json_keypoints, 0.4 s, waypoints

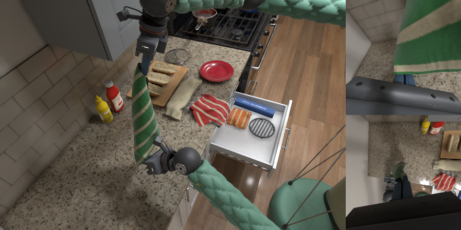R 952 3 954, 31 9 -95, -7 -99 -11, 2. L 1005 130 641, 85 -25 -46, -45 -80 -40, 2. Base. Camera 796 518 1366, 11 -64 -76, -99 -7 -8
{"right": {"points": [915.1, -7.3, 1067.7, 952.7, 13.9, 955.2, 951.1, -7.8, 952.7]}, "left": {"points": [902.8, 160.4, 696.0, 1000.1, 121.3, 636.7, 1010.0, 138.7, 645.5]}, "base": [0.0, 0.0, 0.000]}

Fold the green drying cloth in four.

{"right": {"points": [880.5, -52.0, 1041.8, 925.3, -24.0, 933.6, 923.1, -43.5, 929.5]}, "left": {"points": [915.6, 200.2, 738.6, 1007.9, 162.3, 671.0, 1019.5, 174.8, 683.1]}, "base": [-0.5, 0.2, 0.000]}
